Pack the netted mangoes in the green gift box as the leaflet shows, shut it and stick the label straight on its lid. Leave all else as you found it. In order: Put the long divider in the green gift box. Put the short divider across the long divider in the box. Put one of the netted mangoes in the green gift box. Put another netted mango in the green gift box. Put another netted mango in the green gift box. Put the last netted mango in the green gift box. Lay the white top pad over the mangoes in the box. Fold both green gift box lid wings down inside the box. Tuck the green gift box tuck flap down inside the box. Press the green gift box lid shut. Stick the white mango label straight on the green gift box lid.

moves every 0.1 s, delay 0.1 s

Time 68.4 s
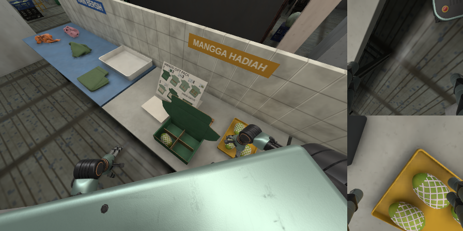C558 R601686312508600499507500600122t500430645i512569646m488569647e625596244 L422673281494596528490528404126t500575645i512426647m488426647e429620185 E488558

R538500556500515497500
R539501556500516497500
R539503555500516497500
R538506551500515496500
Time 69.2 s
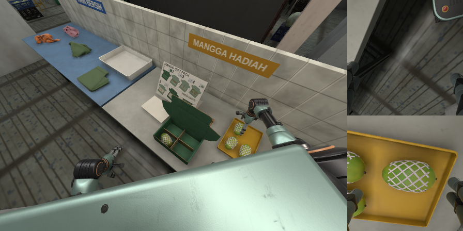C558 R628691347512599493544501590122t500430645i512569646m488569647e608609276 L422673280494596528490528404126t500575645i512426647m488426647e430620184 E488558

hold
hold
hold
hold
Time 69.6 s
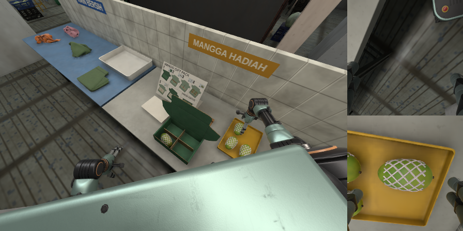C558 R628691348512599494544500590122t500430645i512569646m488569647e607610276 L422673281494596528490528404126t500575645i512426647m488426647e430620185 E488558

R499500499
R499500499
hold
hold
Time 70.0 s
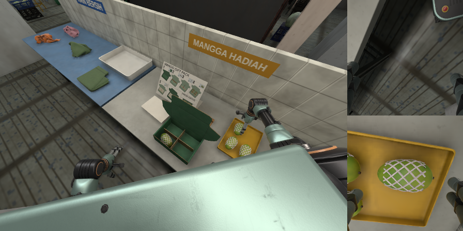C558 R628691347513599494544500590122t500430645i512569646m488569647e607610276 L422673281494596528490528404126t500575645i512426647m488426647e430620185 E488558

R499501499
R499513499
R500525499500501500500
R500528499
R499525500
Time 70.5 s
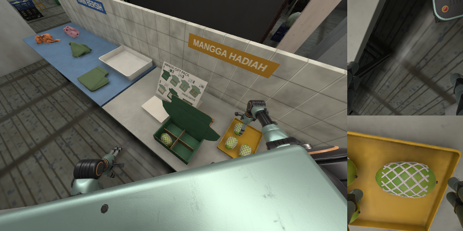C558 R628699347512599493544501590122t500430645i512569646m488569647e602612280 L422673281494596528490528404126t500575645i512426647m488426647e430620185 E488558

R500519499
R500514499
R500507498
hold
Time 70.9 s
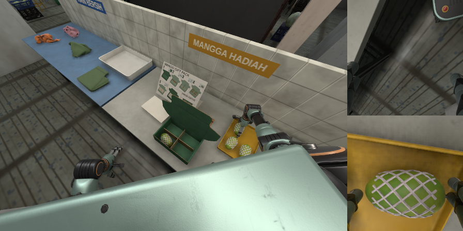C558 R628707347512599493544501590122t500430645i512569646m488569647e598612284 L422673281494596528490528404126t500575645i512426647m488426647e430620184 E488558

hold
Rt500506500i500495500m500496500
Rt500514500i500487500m500488500
Rm500488500
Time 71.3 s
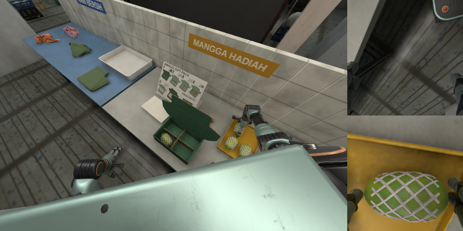C558 R628707347513599494544500590116t500433646i512566647m488566647e598612284 L422673281494596528490528404126t500575645i512426647m488426647e430620185 E488558

Rt500502500i500499500m500499500
Rt500500501i500501501m500501501
Rt500504502i500498502m500498502
Rt500507502i500494502m500495502
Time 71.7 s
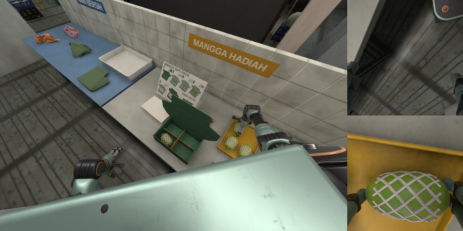C558 R628707347512599494544500590106t500438646i512561647m488562647e598612284 L422673281494596528490528404126t500575645i512426647m488426647e430620185 E488558

Rt500508502i500492501m500492501
Rt500509501
Ri500493500
Rt500510500
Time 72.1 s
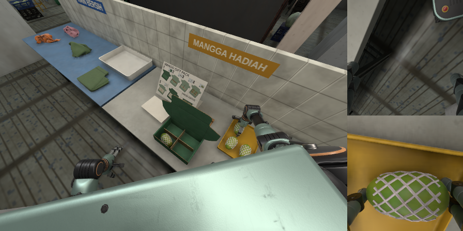C558 R628707347512599493544500590098t500442646i512556647m488558647e598612284 L422673281494596528490528404126t500575645i512426647m488426647e430620185 E488558

Ri500494500m500494500
Rt500510500i500494500m500493500
Ri500493500m500492500
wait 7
R499497499
hold
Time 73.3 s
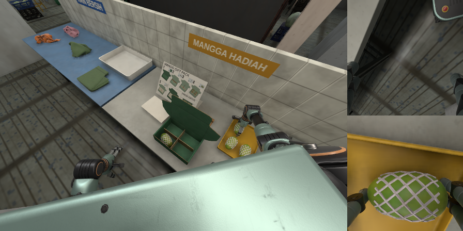C558 R628707347512599493544500590097t500442646i512555647m488556647e598612284 L422673281494596528490528404126t500575645i512426647m488426647e430620185 E488558

R500498499t500512501i500491501m500491501
hold
R499491500
R499479499
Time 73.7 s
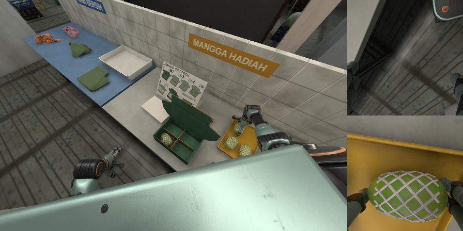C558 R628705347513599494544500590096t500443646i512555647m488555647e599612283 L422673281494596528490528404126t500575645i512426647m488426647e430620184 E488558

R497465497
R491454493501501500500
R482451488
R472452481500502500500
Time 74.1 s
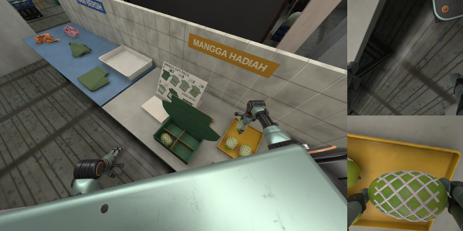C558 R625689345513599495545499589095t500443646i512555647m488555647e609610272 L422673281494596528490528404126t500575645i512426647m488426647e429620184 E488558

R464456475499504501500
R459459469499505501500
R458463464499506501500
R458466460499507500500
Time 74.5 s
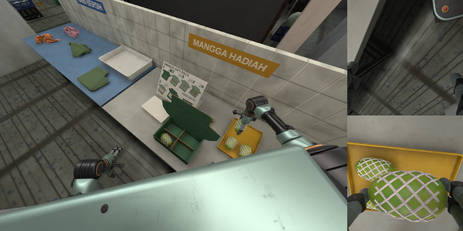C558 R609673333513599494550499586095t500443646i512555647m488555647e621601261 L422673281494596528490528404126t500575645i512426647m488426647e430620185 E488558

R459471458499509501500
R458475454500510501500
R458480452500511501500
R459484450499513501500
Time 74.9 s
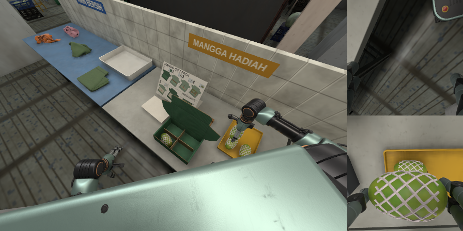C558 R590662312511599492563499578095t500443646i512555647m488554647e630588256 L422673281494596528490528404126t500575645i512426647m488426647e430620185 E488558

R460489448499514501500
R462495447499515501500
R463500447499515501500
R468504455500514500500
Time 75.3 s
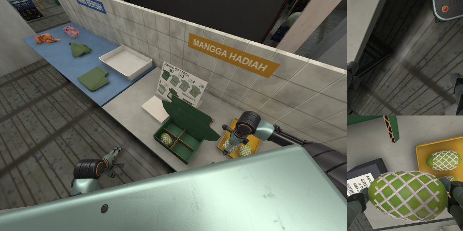C558 R576660293509599490576500565095t500443646i512555647m488554647e628592244 L422673281494596528490528404126t500575645i512426647m488426647e430620185 E488558

R472507461500513500500
R475510467499513500500
R477514476499512500500
R478517485500511500500
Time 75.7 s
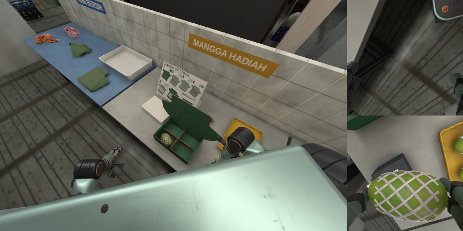C558 R566665280507599488587500549095t500443646i512555647m488555647e604611220 L422673281494596529490528404126t500575645i512426647m488426647e430620185 E488558

R479517488500510500500
R477517497500512500500
R472517520500518500500
R468512538500522500500
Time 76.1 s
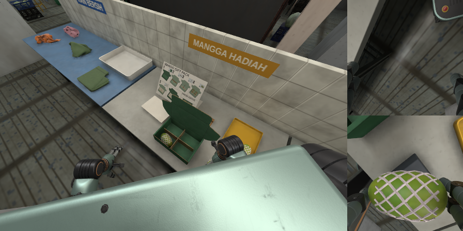C558 R556673281504599487595500531095t500443646i512555647m488555647e575620213 L422673281494596529490528404126t500575645i512426647m488426647e430620186 E488558

R467502540500521500500
R471495531500518500500
R484494515500510500500
R496497503
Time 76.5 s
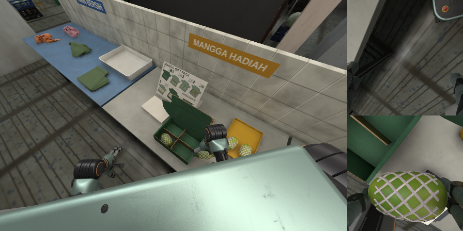C558 R545673292501599486600500507095t500443646i512555647m488555647e557627222 L422674281494596528490528404126t500575645i512426647m488426647e431620184 E488558

hold
hold
hold
hold
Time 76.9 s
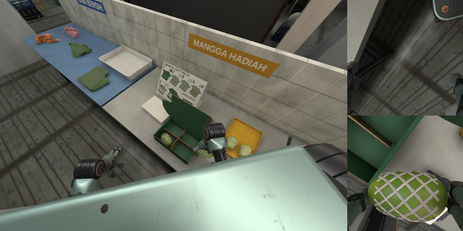C558 R545673293501599486600500507095t500443646i512555647m488555647e557627223 L422673281494596529490528404126t500575645i512426647m488426647e430620185 E488558

R500500501
R501500501
hold
hold
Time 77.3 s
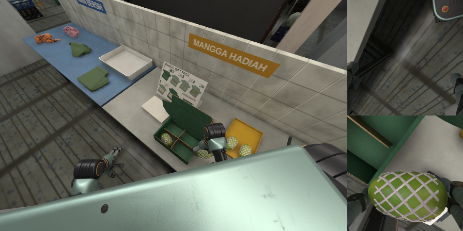C558 R545673293501599486600500507095t500443646i512555647m488555647e558627223 L422674281494596528490528404126t500575645i512426647m488426647e430620185 E488558

hold
hold
B502504496
B508512487
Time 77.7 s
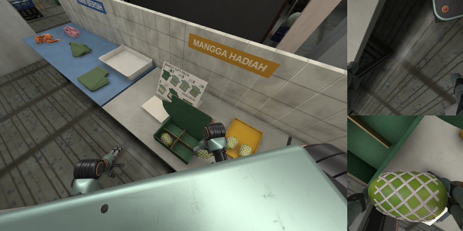C558 R545673293501599486600500507095t500443646i512555647m488555647e557627224 L422673281494596529490528404126t500575645i512426647m488426647e429620185 E488558

B516524476
B523534465
R494499502500500499500 B530544455
B534550449
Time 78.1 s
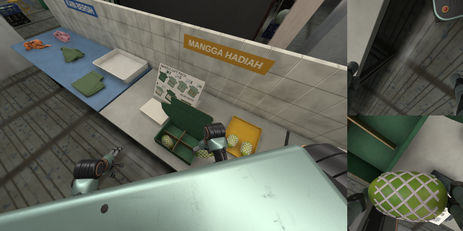C558 R544673293501599487600500507095t500443646i512555647m488555647e559627224 L421673281494596529490528405126t500575645i512426647m488426647e432620183 E488558

R497499502 B536553446
B536552445
B536550446
B531545452
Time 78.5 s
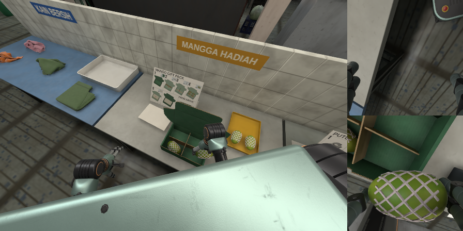C558 R546673293501599486600500507095t500443646i512555647m488555647e559627223 L422674281494596528490528404126t500575645i512426647m488426647e431620185 E488558

B527539459
B520529469
B513519480
hold
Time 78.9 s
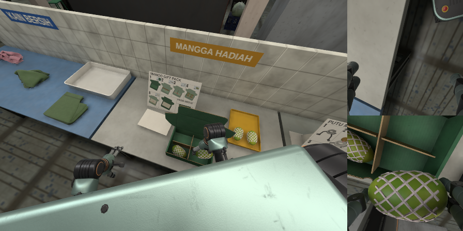C558 R546673292501599486600500507095t500443646i512555647m488555647e560627222 L423674280494596528490528404126t500575645i512426647m488426647e433620184 E488558

hold
hold
hold
hold
